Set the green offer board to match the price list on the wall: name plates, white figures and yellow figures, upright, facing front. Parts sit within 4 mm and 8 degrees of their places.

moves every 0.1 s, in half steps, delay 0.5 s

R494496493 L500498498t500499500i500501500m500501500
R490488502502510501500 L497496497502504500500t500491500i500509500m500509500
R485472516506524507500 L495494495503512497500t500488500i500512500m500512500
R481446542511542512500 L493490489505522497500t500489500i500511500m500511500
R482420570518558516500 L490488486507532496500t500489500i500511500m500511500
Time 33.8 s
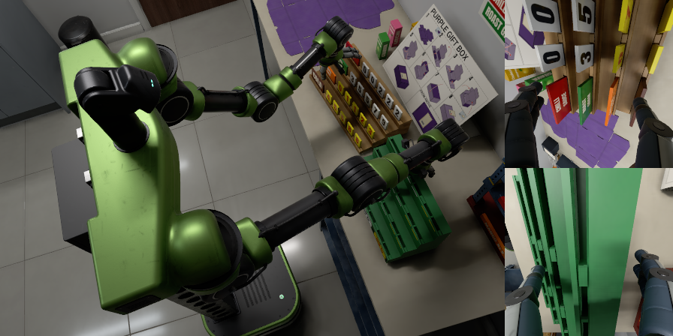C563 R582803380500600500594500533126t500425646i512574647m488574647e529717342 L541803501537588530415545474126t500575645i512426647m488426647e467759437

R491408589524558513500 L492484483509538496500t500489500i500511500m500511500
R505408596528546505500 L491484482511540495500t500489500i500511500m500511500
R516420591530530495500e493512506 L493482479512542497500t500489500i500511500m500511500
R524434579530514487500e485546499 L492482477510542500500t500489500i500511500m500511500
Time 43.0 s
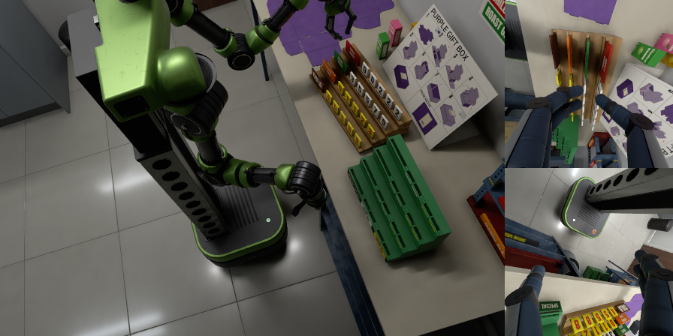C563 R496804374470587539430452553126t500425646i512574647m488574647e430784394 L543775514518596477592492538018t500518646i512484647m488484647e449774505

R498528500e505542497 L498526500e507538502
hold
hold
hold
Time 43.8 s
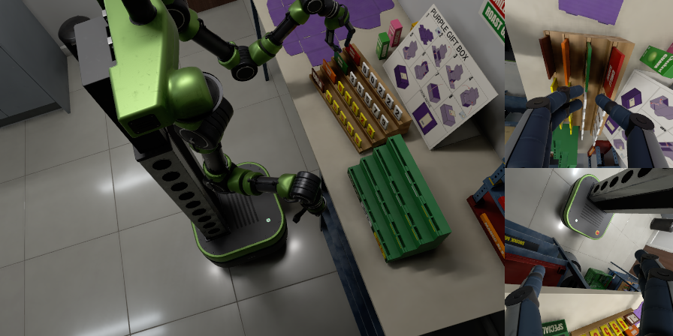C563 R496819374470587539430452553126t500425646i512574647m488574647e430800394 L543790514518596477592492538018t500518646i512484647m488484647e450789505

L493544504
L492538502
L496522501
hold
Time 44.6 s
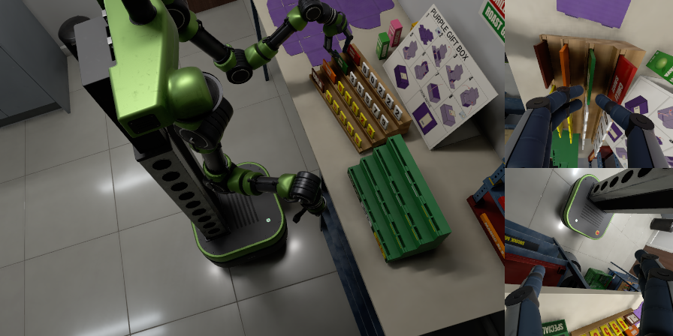C563 R496819374470587539430452553126t500425646i512574647m488574647e430800394 L542799515518596477592492538018t500518646i512484647m488484647e444792504

L498500499
L498500499
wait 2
L500516500
L500532500
L500544500
L500540500
L500526500
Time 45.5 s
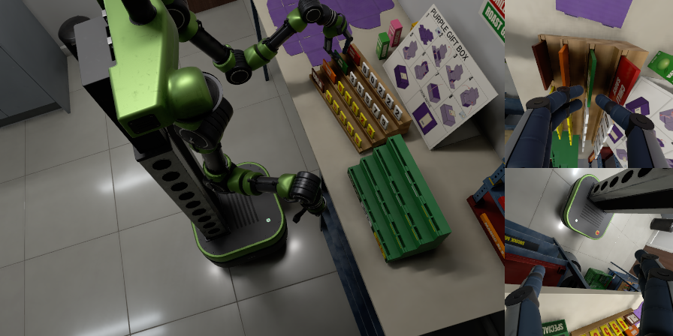C563 R496819374470587539430452553126t500425646i512574647m488574647e430800394 L542801515518596478592492538018t500518646i512484647m488484647e444792504

hold
L498502500
Lt500495500i500504500m500504500
Li500505500m500505500
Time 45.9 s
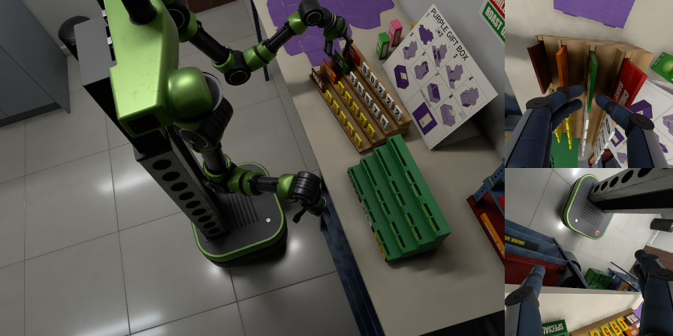C563 R496819374470587539430452553126t500425646i512574647m488574647e430800394 L542805515517596477592492538018t500518646i512484647m488484647e442793503

L498500500t500494500i500505500m500505500
Lt500494500i500506500m500506500
Lt500494500i500505500m500505500
Lt500494500i500506500m500506500
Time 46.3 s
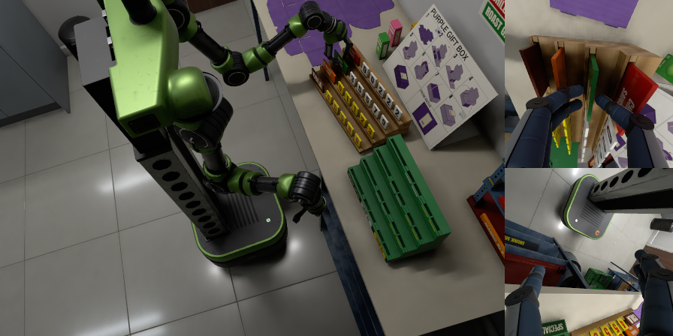C563 R496819374470587539430452553126t500425646i512574647m488574647e430800394 L543808515518596477592492538018t500518646i512484647m488484647e441794503

Lt500497499i500503499m500503499
Lt500492496i500506497m500506497
Lt500487493i500510495m500510495
Lt500486492i500511494m500511494
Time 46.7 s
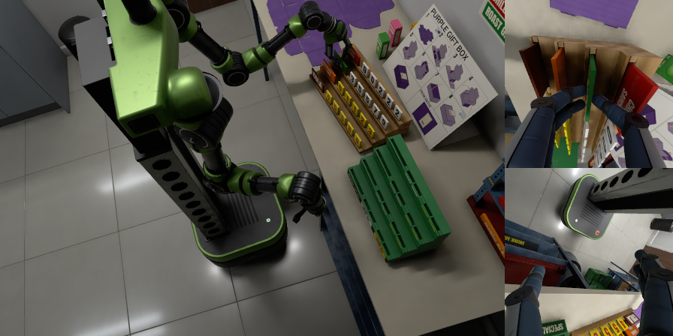C563 R496819374470587539430452553126t500425646i512574647m488574647e430800394 L543808515518596477592492538006t500512646i512489647m488489647e441794503

Lt500486493i500512495m500512495
hold
hold
hold
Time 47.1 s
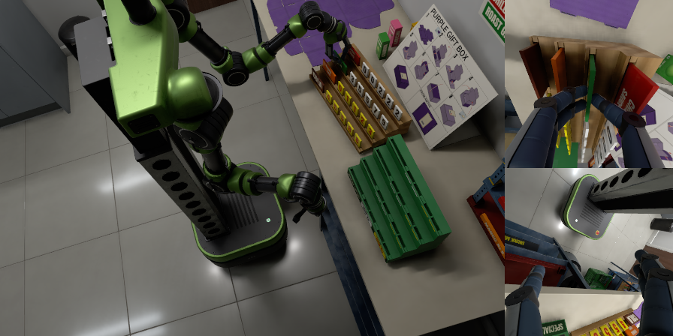C563 R496819374470587539430452553126t500425646i512574647m488574647e430800394 L543808515518596477592492538002t500510646i512491647m488491647e441794503

L498494500
L498476500
L497454497500500500500
L494438485
L492436467
L486448434498502500500
L482464401499502502500
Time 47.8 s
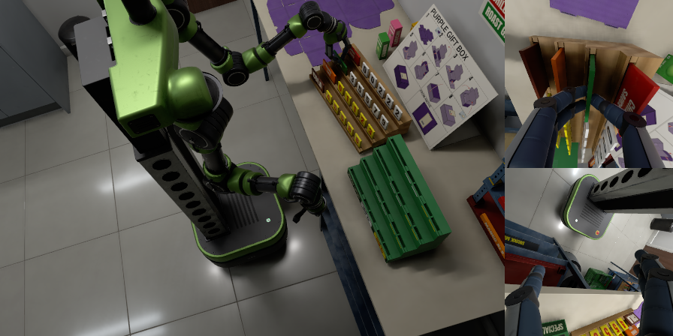C563 R496819374470587539430452553126t500425646i512574647m488574647e430800394 L543808515517596477592492538001t500509645i512491647m488491647e441794503

L480482375499504502500
L481492365499504502500
L484498360497506503500
L488500359
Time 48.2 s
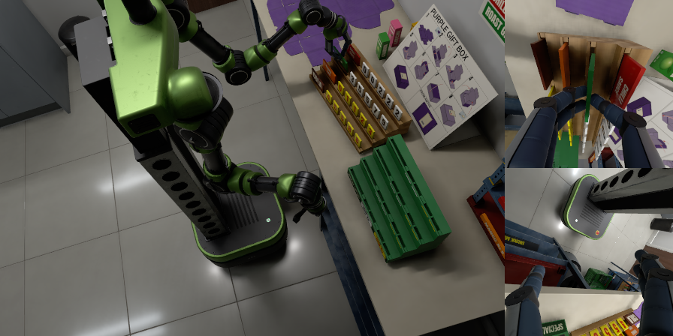C563 R496819374470587539430452553126t500425646i512574647m488574647e430800394 L542800513518596477592492538001t500509645i512491647m488491647e444792503

L494502357495506503500
L499502356495506503500
L504502357495506503500
L506500358497506503500
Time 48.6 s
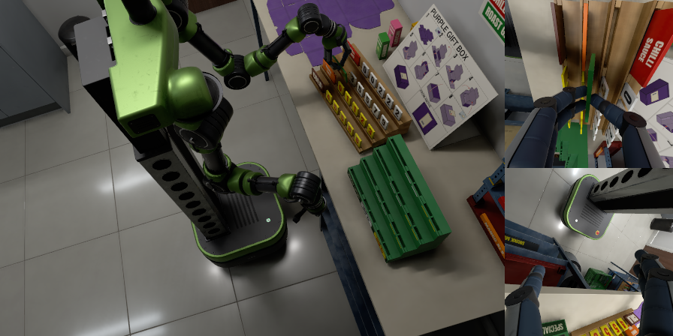C563 R496819374470587539430452553126t500425646i512574647m488574647e430800394 L539796494516596477593493536001t500509645i512491647m488491647e443793497

L506502358497506503500
L509500360497506503500
L511502359495506503500
L514500358495506503500
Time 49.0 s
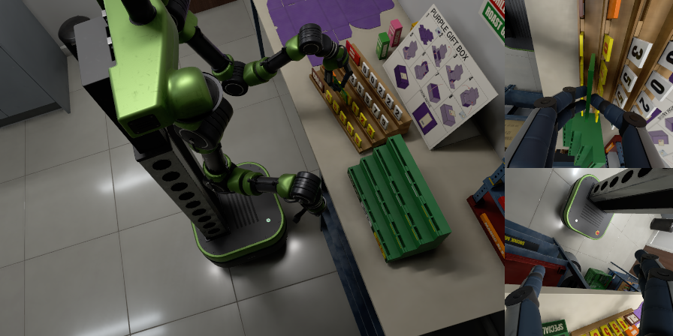C563 R496819374470587539430452553126t500425646i512574647m488574647e430800394 L538796470514596474594496534001t500509645i512491647m488491647e443793489

L514502358497506503500
L514502358497506503500
L513504361
L514506363497504503500
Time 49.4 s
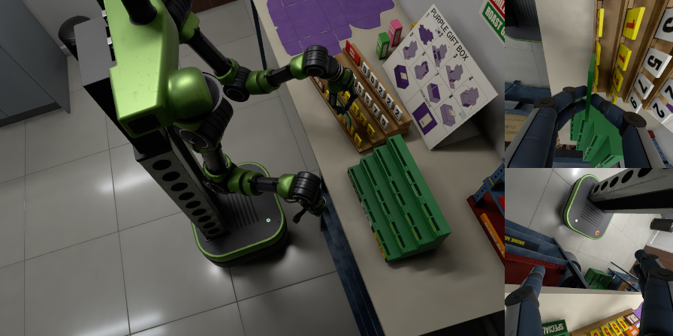C563 R496819374470587539430452553126t500425646i512574647m488574647e430800394 L539797446511596472595498530001t500509645i512491647m488491647e447790481

L511512370
L510518382
L507526412
L504528441
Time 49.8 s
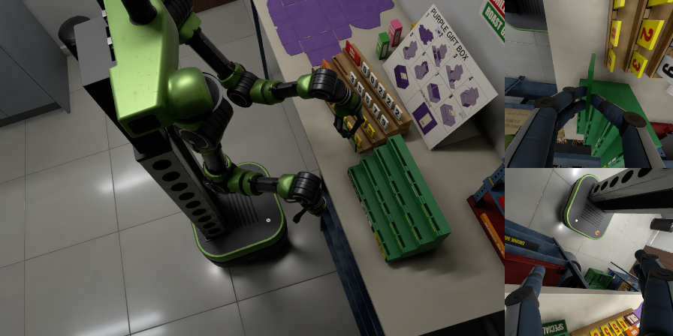C563 R496819374470587539430452553126t500425646i512574647m488574647e430800394 L541797422507595470596501527001t500509645i512491647m488491647e453785470

L501522471
hold
hold
hold
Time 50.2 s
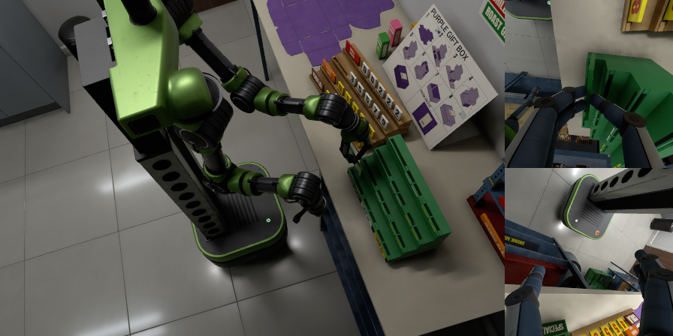C563 R496819374470587539430452553126t500425646i512574647m488574647e430800394 L543800399505595469597503525001t500509645i512491647m488491647e457777459

hold
hold
Lt500487494i500513494m500513494
hold
